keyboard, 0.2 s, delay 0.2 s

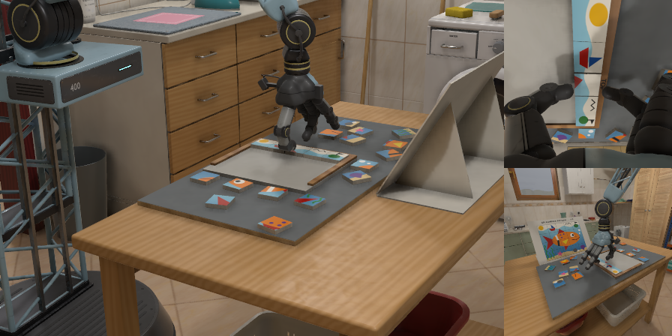R 94 623 1841, 2 100 4, 56 -4 83, 47, tips 0 -36 158, 30 123 159, 0 34 160, -30 124 157. Camera 667, -1 35 94, 100 3 0

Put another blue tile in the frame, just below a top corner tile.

> a18 r2 s29 q1 index 0 1 -1
